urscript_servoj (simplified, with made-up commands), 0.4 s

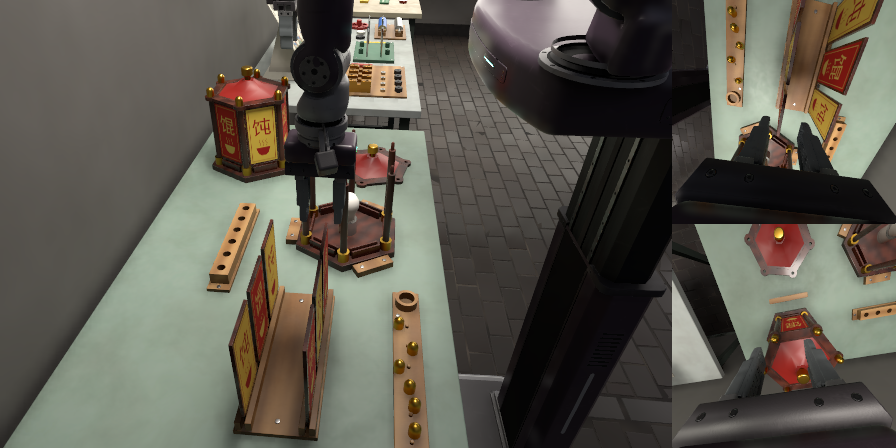R joints 30 56 5 76 0 42 -28, 497 -437 319, 1 0 -100, 3 100 0, 55. L joints -9 37 36 102 0 4 -84, 375 139 230, 1 0 -100, 100 -4 1, 40. Torso joints 979. Base. Camera 324 734 646, 4 -80 -59, -100 -6 1
right: servoj([0.5158, 0.9804, 0.0786, 1.3325, 0.0014, 0.7378, -0.4866])
right: rq_move(106)
left: servoj([-0.1529, 0.6531, 0.6244, 1.7834, 0.0060, 0.0721, -1.4602])
left: rq_move(147)
set_torso([0.979])
set_base([0.000, 0.000, 0.0000])

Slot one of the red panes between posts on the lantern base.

right: servoj([0.5154, 0.9906, 0.0803, 1.3257, 0.0010, 0.7329, -0.4861])
left: servoj([-0.1570, 0.7625, 0.6220, 1.7381, 0.0037, 0.0117, -1.4447])
left: rq_move(158)
set_torso([0.983])
set_base([0.000, 0.000, 0.0001])
